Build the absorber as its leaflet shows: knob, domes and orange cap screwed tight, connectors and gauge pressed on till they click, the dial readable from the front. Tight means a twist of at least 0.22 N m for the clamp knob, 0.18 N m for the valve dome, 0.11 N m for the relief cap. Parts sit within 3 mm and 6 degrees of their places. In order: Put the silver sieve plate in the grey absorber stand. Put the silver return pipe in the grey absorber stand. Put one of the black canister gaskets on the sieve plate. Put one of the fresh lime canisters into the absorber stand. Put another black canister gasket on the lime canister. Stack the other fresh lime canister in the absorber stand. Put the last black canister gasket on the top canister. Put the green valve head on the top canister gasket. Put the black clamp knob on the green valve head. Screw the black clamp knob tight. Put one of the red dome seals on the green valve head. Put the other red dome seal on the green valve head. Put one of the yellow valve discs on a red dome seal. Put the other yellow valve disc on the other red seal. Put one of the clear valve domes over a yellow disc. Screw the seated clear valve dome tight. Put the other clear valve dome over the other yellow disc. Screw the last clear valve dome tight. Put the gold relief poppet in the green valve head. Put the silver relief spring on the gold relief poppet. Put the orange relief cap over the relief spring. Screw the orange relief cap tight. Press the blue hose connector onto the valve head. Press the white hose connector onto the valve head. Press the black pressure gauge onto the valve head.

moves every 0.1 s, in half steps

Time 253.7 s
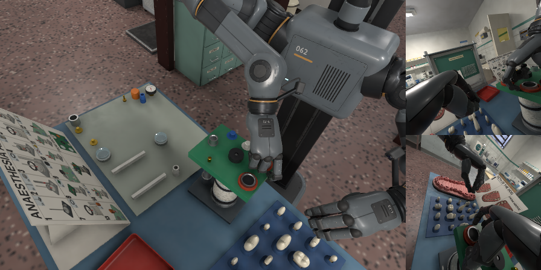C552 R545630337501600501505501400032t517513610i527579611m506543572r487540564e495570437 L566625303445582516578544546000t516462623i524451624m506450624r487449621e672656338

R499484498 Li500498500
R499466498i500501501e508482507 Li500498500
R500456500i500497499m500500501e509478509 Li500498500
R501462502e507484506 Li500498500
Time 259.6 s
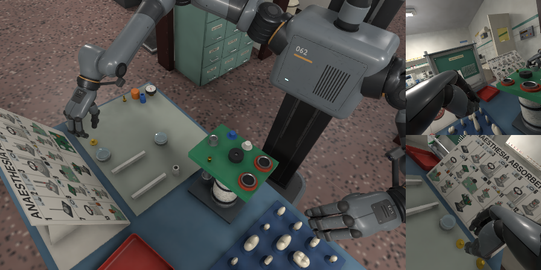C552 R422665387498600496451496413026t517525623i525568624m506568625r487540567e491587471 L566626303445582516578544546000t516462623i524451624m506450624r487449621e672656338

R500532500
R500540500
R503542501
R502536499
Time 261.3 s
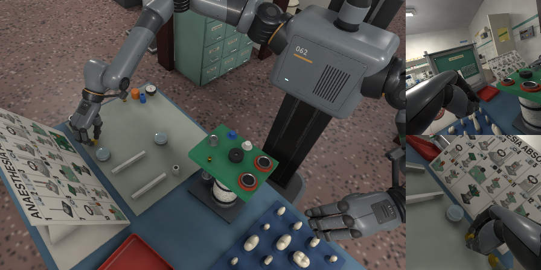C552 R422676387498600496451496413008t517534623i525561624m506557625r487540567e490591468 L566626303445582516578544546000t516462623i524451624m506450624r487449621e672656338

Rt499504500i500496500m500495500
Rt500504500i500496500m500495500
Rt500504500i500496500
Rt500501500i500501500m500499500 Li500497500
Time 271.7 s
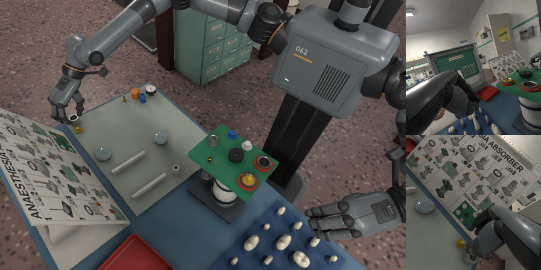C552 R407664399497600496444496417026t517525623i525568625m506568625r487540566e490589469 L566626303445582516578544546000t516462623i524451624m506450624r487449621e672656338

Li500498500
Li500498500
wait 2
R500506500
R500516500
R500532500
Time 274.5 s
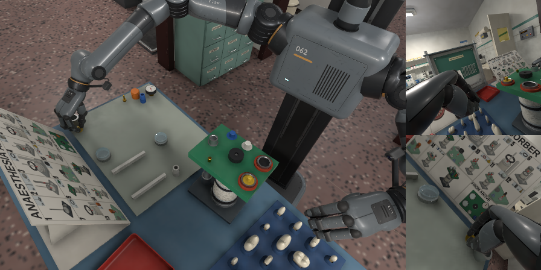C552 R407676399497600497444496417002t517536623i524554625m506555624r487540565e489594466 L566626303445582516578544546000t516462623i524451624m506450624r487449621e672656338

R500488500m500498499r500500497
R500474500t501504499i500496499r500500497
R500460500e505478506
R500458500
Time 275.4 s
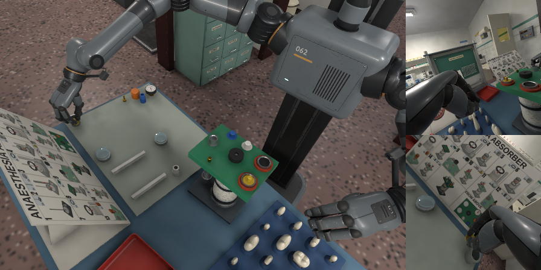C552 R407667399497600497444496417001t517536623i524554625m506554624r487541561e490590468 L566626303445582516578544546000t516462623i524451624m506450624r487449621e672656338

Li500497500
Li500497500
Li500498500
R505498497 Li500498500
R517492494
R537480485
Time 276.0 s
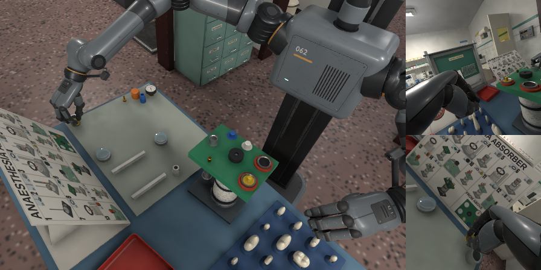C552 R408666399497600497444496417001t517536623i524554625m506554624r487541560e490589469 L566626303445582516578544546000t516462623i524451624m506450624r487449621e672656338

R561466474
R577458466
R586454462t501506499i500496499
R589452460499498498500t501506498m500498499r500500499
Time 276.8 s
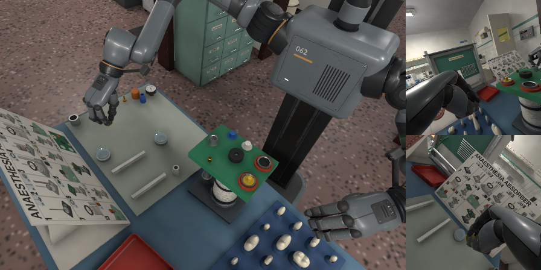C552 R441648384497600496444495417001t517537623i524553625m506554624r487542559e498581484 L566626303445582516578544546000t516462623i524451624m506450624r487449621e672656338

R589452460 Li500497500
R589452460 Li500498500
R589454460499498498500 Li500498500
R589454460e499484489
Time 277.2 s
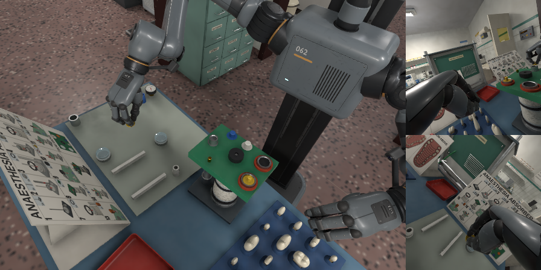C552 R460638375497600496445495417001t517537623i524553625m506554624r487542558e499579484 L566626303445582516578544546000t516462623i524451624m506450624r487449621e672656338

R590454462
R589452460
R591454459
R591454459
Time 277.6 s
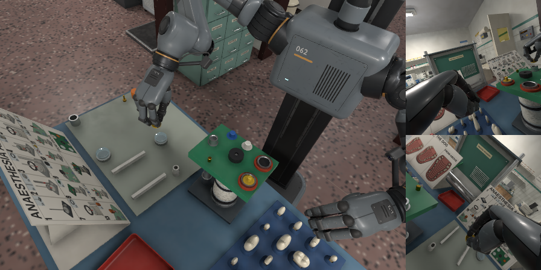C552 R480628366497600495445495416001t517537623i524553625m506554624r487542558e498576479 L566626303445582516578544546000t516462623i524451624m506450624r487449621e672656338

R591456459500498500500
R591462459e494472450 Li500497500
R594468460e495468443 Li500497500
R598474458e496468435 Li500497500
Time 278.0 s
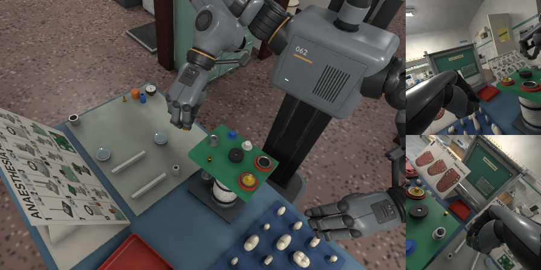C552 R500619357497600495446494416001t517537623i524553625m506554624r487542558e496570469 L566626303445582516578544546000t516462623i524451624m506450624r487449621e672656338

R599480456499498498500e499470428 Li500498500
R599488456e503472421 Li500498500
R599492456e509472416
R599496458500498500500e516472413
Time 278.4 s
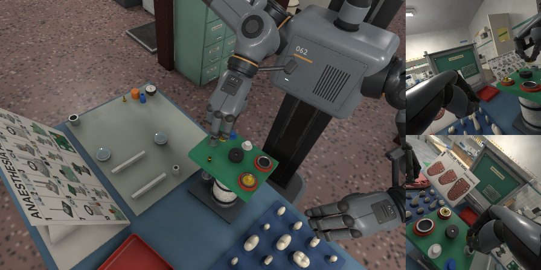C552 R525615346497600495447494416000t517537623i524553625m506554624r487542558e497564451 L566626303445582516578544546000t516462623i524451624m506450624r487449621e672656338

R599498458e522474410
R589506460e524478416
R575518467e523488427 Li500497500
R550524479e515498448 Li500497500
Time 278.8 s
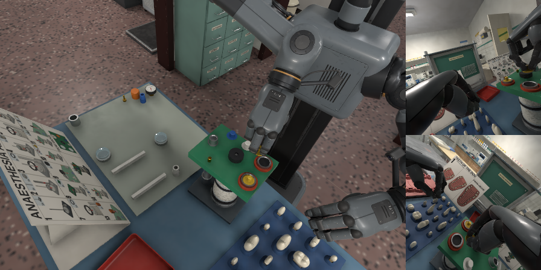C552 R542616339497600495447494415000t517537623i524553625m506554624r487542558e502559433 L566626303445582516577544546000t516462623i524451624m506450624r487449621e672656338

R523528492499498498500e506506475 Li500497500
R504524500 Li500498500
Rt500504499i500497499m500499500r500500501 Li500498500
R498502501
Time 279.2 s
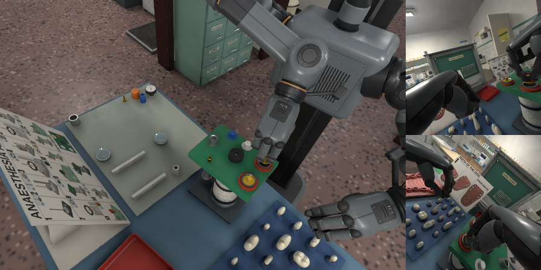C552 R547621337498600495448495415001t517536623i524553625m506554625r487542558e502560430 L566626303445582516578544546000t516462623i524451624m506450624r487449621e672656338

Rr500500502
Rt500505499
hold
Li500497500
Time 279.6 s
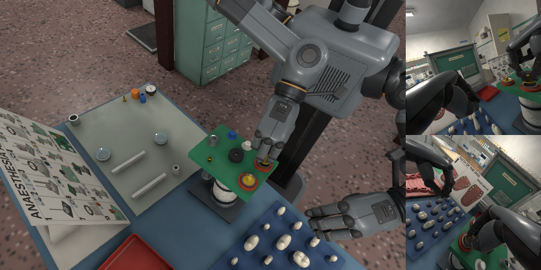C552 R547621337498600495448495415001t517536624i524553625m506554625r487542560e502560430 L566626303445582516578544546000t516462623i524451624m506450624r487449621e672656338

Li500497500
Li500497500
R500502500 Li500498500
R501510502496500497500 Li500498500
R501514502t500502499i500498499
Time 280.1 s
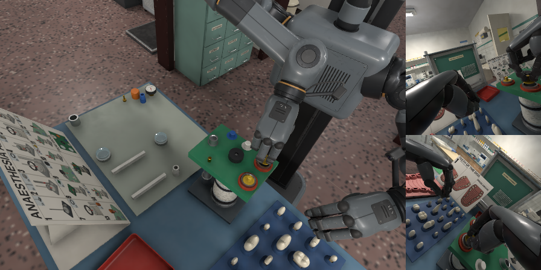C552 R547622337498600494448494415001t517536624i524553625m506554625r487542560e502561430 L566626303445582516578544546000t516462623i524451624m506450624r487449621e672656338

R498514501497500499500t500499500i500499500m500499500
R500510500i500501500m500501500 Li500497500
Rt500499500i500502500m500502500 Li500497500
R500504500t500498500i500503500m500503500 Li500497500
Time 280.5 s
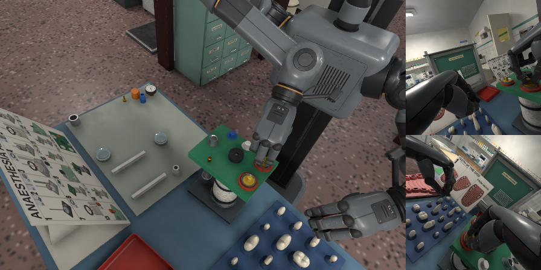C552 R547623337499600493448493415003t516535624i524555625m506555625r487542560e501562430 L566625303445582516578544546000t516462623i524451624m506450624r487449621e672656338

Rt500497500i500503500m500504500 Li500498500
Rt500490500i501514501m500511500r500499503 Li500498500
Rt501489500i501509500m500509500r500499504
Rt501488500m500506499r500499505
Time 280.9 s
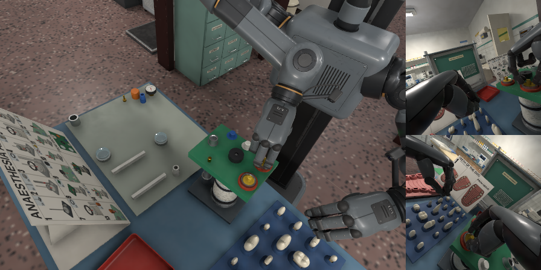C552 R547624337499600493448493415020t517528623i525565626m506564625r487541562e501562430 L566626303445582516578544546000t516462623i524451624m506450624r487449621e672656338

Rt500497500m500501500r500499504 Li500497500
R500492500t500503500 Li500497500
R500482500t500503500i500501499m500501500 Li500497500
R493466503t500496500i501507500m500507500r500500501 Li500498500
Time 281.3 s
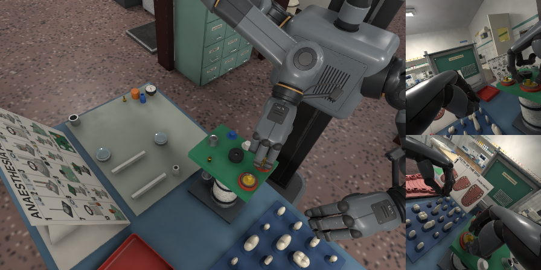C552 R547622337499600493448493415022t517527623i525565625m506565625r487540566e501562430 L566626303445582516578544546000t516462623i524451624m506450624r487449621e672656338

R481454507500498500500t500489500i501512500m500513500 Li500498500
R454462515500492500500t500484500i502516500m500517500
R426482526502488499500t500485500i501515500m500515500e476512575
R407498533502486499500e477520586 Li500497500
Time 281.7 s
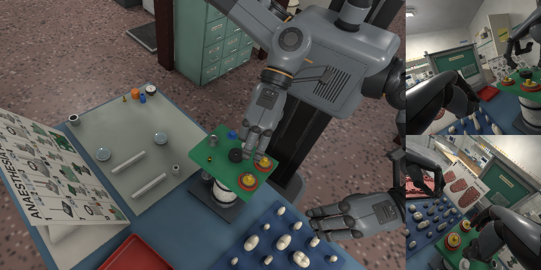C552 R538615340499600493452494412053t517512624i527581625m506582625r487540567e498562441 L567626303445582516577544546000t516462623i524451624m506450624r487449621e672656338

R403500534503484501500m500504500 Li500497500
R405504538503484501500i500501500 Li500497500
R408508539502484499500 Li500498500
R412516544503484501500 Li500498500
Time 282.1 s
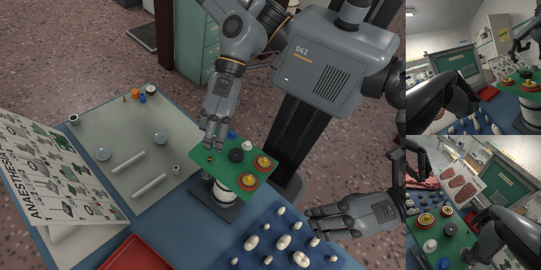C552 R517616348500600495463495407062t517507623i527586625m506586625r487540567e495568460 L566626303445582516578544546000t516462623i524451624m506450624r487449621e672656338

R415524549503482501500
R424534554503482501500
R431542559503484501500 Li500497500
R441550563503484501500 Li500497500
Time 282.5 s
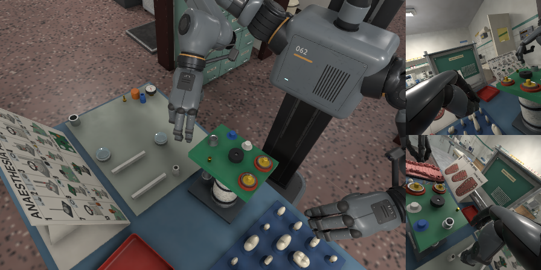C552 R500623360500600497476497403062t517507623i527586625m506586625r487540567e497574476 L566626303445582516578544546000t516462623i524451624m506450624r487449621e672656338

R448554564503484501500 Li500497500
R454558566503484501500 Li500498500
R456562567503484501500 Li500498500
R456562567503484501500
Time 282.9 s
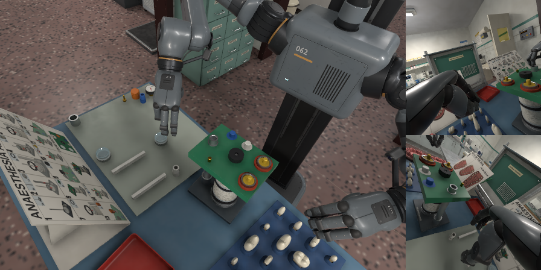C552 R489636375500600498488498401062t517507623i527586625m506586625r487540567e501578488 L566626303445582516578544546000t516462623i524451624m506450624r487449621e672656338

R456562567502486499500 Li500497500
R462562560502486499500 Li500497500
R467562551503488501500 Li500497500
R475560536503492501500 Li500498500
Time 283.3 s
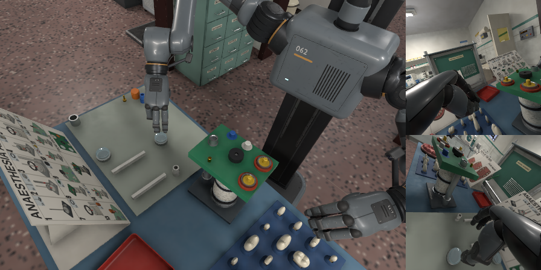C552 R481650388500600499498499400062t517507623i527586625m506586625r487540567e505580495 L566625303445582516578544546000t516462623i524451624m506450624r487449621e672656338

R484558523503494501500 Li500498500
R493548512
R498536505 Li500497500
R500520500 Li500497500
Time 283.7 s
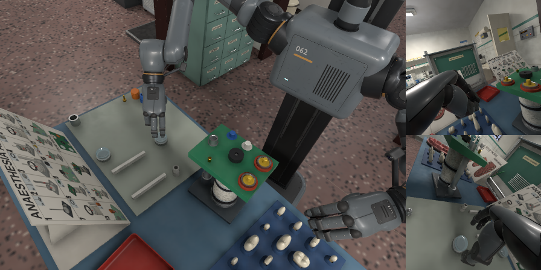C552 R478661391500600501501501400062t517507623i527586625m506586625r487540567e504581494 L566626303445582516578544546000t516462623i524451624m506450624r487449621e672656338

R502508499 Li500497500
Li500497500
Li500498500
Li500498500
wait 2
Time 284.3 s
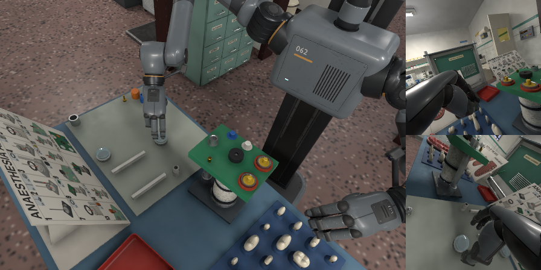C552 R478662391500600501501501400062t517507623i527586625m506586625r487540567e504581493 L566626303445582516578544546000t516462623i524451624m506450624r487449621e672656338

R500508500
R499518503 Li500497500
R499532503 Li500497500
R499542503 Li500497500
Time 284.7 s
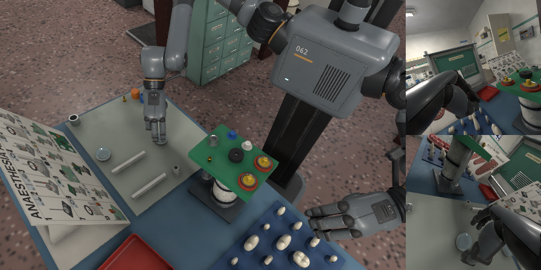C552 R478667391500600501501501400062t517507623i527586625m506586625r487540567e503582492 L566626303445582516578544546000t516462623i524451624m506450624r487449621e672656338

R498542501 Li500497500
R500538500 Li500498500
R500528500497500499500
R501520502
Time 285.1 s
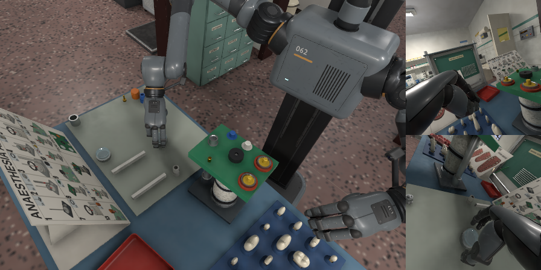C552 R478674391500600500501500400062t517507623i527586625m506586625r487540567e501583490 L566626303445582516578544546000t516462623i524451624m506450624r487449621e672656338

R500508500
Li500497500
Li500497500
Rt500504500i500498500m500497500 Li500497500
Rt500506500i500495500m500495500 Li500497500
Rm500495500 Li500498500
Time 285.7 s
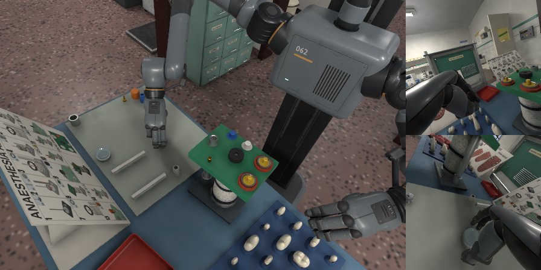C552 R478675391500600500501500400060t517509623i527585625m506585625r487540567e500583489 L566626303445582516578544546000t516462623i524451624m506450624r487449621e672656338

Rt500505500i500495500m500495500
Rt500504500i500495500m500495500
Rt500504500i500495500m500495500
Rt500504500i500495500m500495500 Li500497500
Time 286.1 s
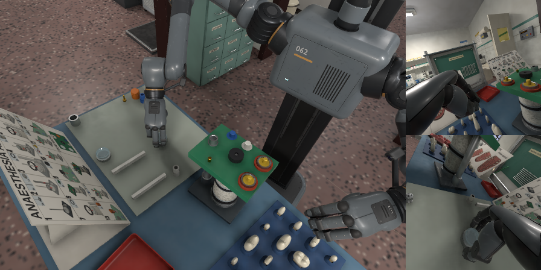C552 R478675391500600500501500400046t517515623i526578625m506578625r487540567e500583489 L566626303445582516578544546000t516462623i524451624m506450624r487449621e672656338

Rt500504500i500495500m500495500 Li500497500
Rt500504500i499495500m500495500 Li500497500
Rt500504500i499494500m500495500 Li500497500
Rt500504500i499494500m500494500 Li500498500
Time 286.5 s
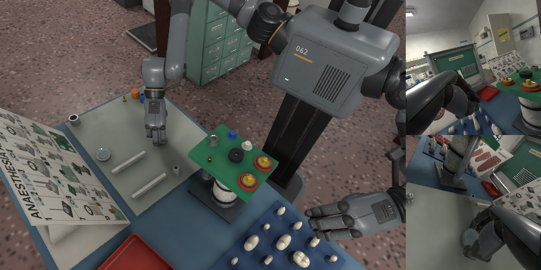C552 R478675391500600500501500400038t517519624i526573625m506573625r487540567e500583489 L566626303445582516578544546000t516462623i524451624m506450624r487449621e672656338

Rt500501500i500499500m500499500
Rt500507499i500498499m500497499r500500499
Rt501514498i500495499m500495498r500500497 Li500497500
Rt501517497i499493498m500493497 Li500497500
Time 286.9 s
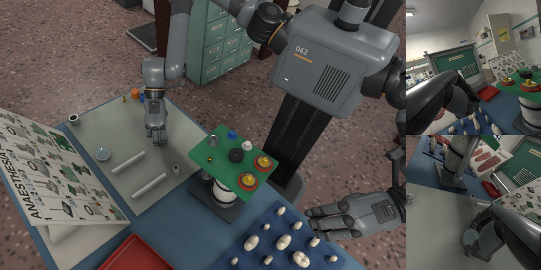C552 R478675391500600500501500400035t517520624i526571625m506571625r487540565e500583489 L566626303445582516578544546000t516462623i524451624m506450624r487449621e672656338

R500492500r500500497 Li500497500
R500482500t501516497i499491498m500491497r500500497 Li500497500
R500466500r500500497 Li500498500
R503458501r500500497
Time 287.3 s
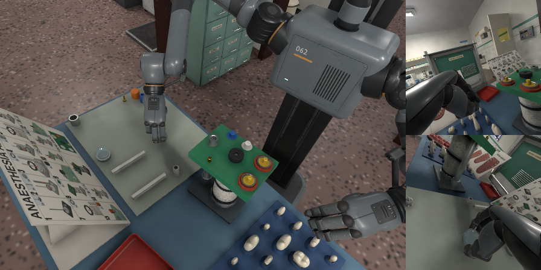C552 R478670391500600499501499400034t517520624i526570624m506570624r487540561e502583491 L566626303445582516578544546000t516462623i524451624m506450624r487449621e672656338

R502462499r500500497
R500474500 Li500497500
R500486500r500501497 Li500497500
Li500497500
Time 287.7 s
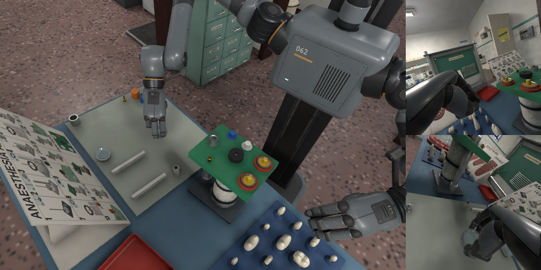C552 R478665391500600500501500400034t517520624i526570624m506570624r487541559e503582493 L566626303445582516578544546000t516462623i524451624m506450624r487449621e672656338

Li500497500
Rr500501499 Li500498500
R500498500
R500488500
R499472498 Li500497500
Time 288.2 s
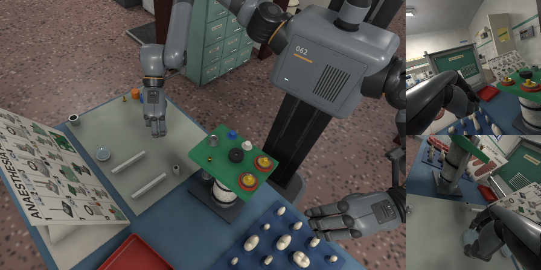C552 R478663391500600500501500400034t517520624i526570624m506570624r487542557e504581493 L566626303445582516578544546000t516462623i524451624m506450624r487449621e672656338

R507450492 Li500497500
R517430481 Li500497500
R530422466 Li500497500
R541422452 Li500498500
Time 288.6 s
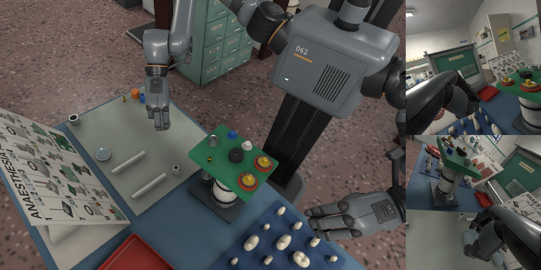C552 R482650387500600499501499400034t517520624i526570624m506570624r487542557e505580494 L566625303445582516578544546000t516462623i524451624m506450624r487449621e672656338

R547426445503502501500
R548426442
R550426441 Li500497500
R550426441497500499500 Li500497500
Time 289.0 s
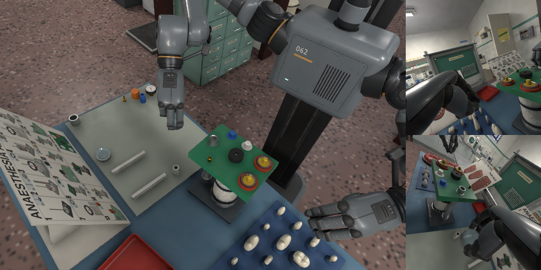C552 R492634375500600501500501400034t517520624i526570624m506570624r487542557e501578487 L566626303445582516578544546000t516462623i524451624m506450624r487449621e672656338

R551430440 Li500497500
R555434439 Li500497500
R555442434500502500500e480476434 Li500498500
R560450430
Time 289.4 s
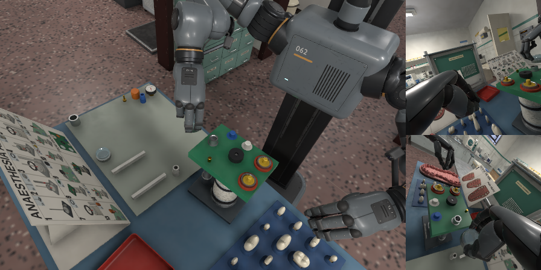C552 R504619361500600500499500400034t517520624i526570624m506570624r487542557e496575475 L566626303445582516578544546000t516462623i524451624m506450624r487449621e672656338

R564460425498502501500
R568472424 Li500497500
R567482422 Li500497500
R567492422e501482404 Li500497500
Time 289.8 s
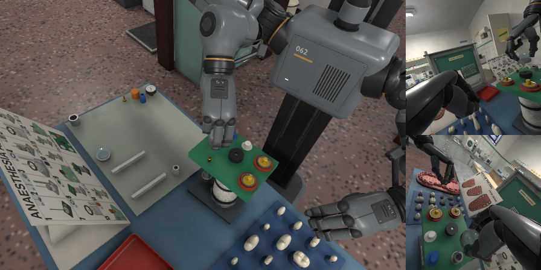C552 R518613344500600500498500400034t517520624i526570624m506570624r487542557e493571456 L566626303445582516578544546000t516462623i524451624m506450624r487449621e672656338

R569498421497502499500e508482405 Li500497500
R567502422e514488407 Li500498500
R557512433e515496420
R543522451
